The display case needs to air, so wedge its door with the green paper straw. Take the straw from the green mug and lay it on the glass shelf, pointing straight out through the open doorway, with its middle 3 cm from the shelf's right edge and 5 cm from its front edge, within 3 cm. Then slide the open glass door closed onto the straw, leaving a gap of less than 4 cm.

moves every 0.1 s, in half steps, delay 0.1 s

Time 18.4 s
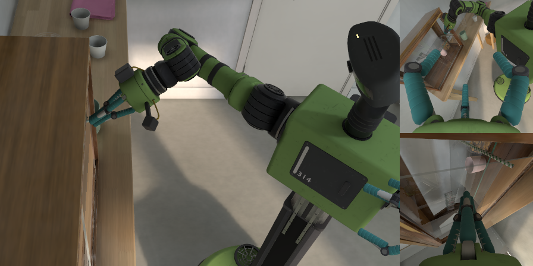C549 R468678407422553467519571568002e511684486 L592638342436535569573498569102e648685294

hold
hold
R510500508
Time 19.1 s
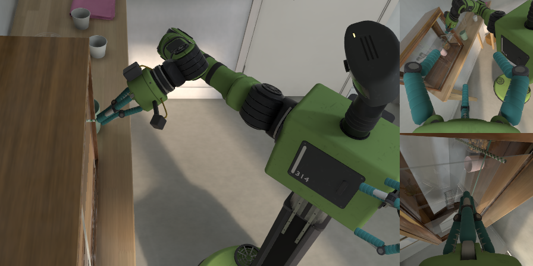C549 R474676408422553467520571568002e511684486 L591638343436535569573498569102e648685294

R585420451500500500540
R564432455500500500540e459418417
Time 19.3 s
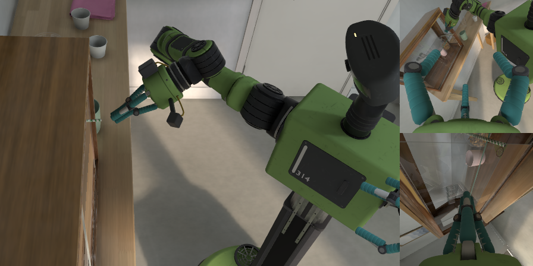C549 R482669404422552467519571567002e506679480 L592638343436535569573498569102e648685294

R545448466502500499540e481424445
R529466482502500499540e499440474
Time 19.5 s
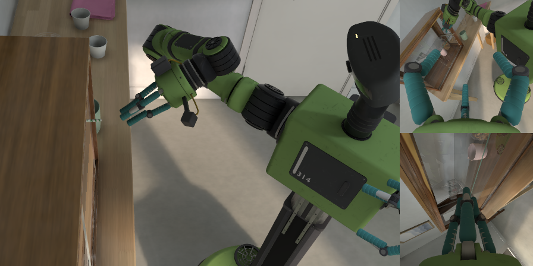C549 R488664400422553467519571567031e502672471 L592638342436535569573498569102e648685294

R517478493500500500540
R509490499500500500540
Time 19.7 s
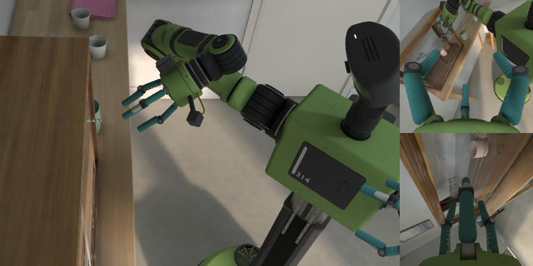C549 R490661399422553467520571568064e501666468 L591638342436535569573498569102e648685294

R502498499500500500529
hold
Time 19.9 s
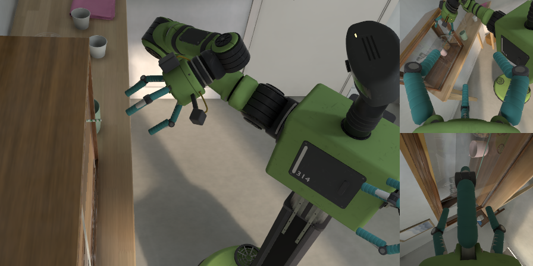C549 R491660399422553467519571568102e501664468 L592638343436535569573498569102e648685294

hold
hold
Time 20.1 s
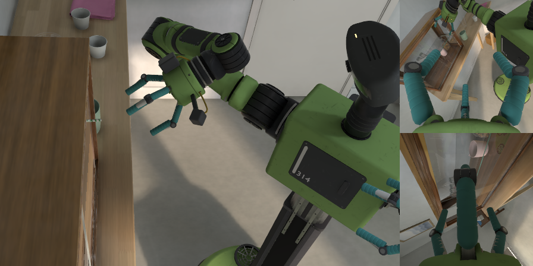C549 R491660398422553467520571568102e501664468 L592638342436535569573498569102e648685294

hold
hold
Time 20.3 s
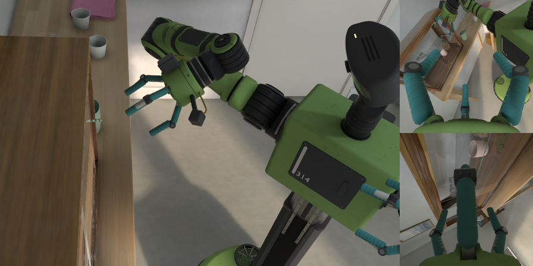C549 R490660398422553467520571568102e501665468 L591638342436535569573498569102e648685294

hold
hold
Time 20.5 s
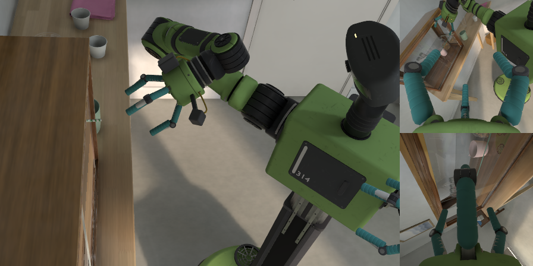C549 R491660399422553467520571568102e501665468 L592638343436535569573498569102e648685294

R500500500
hold
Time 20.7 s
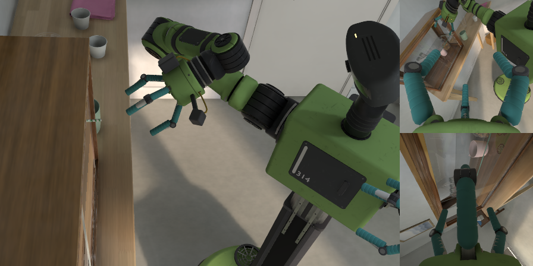C549 R491660398422553467520571568102e501665468 L592638342436535569573498569102e648685294

hold
hold
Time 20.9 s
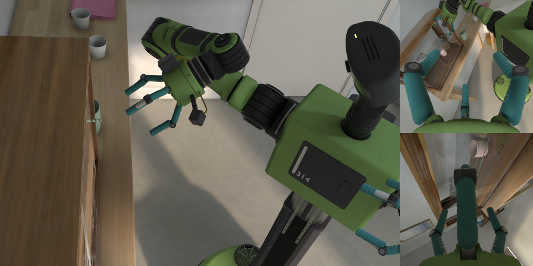C549 R491660398422553467520571568102e501665468 L591638342436535569573498569102e648685294

hold
hold
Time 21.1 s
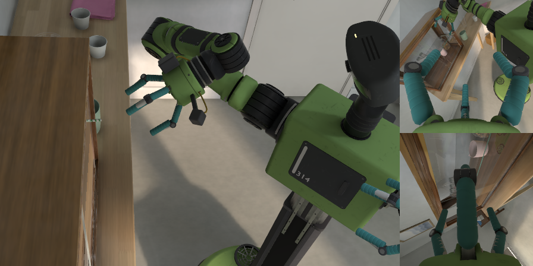C549 R491660399422553467520571568102e501665468 L591638342436535569573498569102e648685294

done
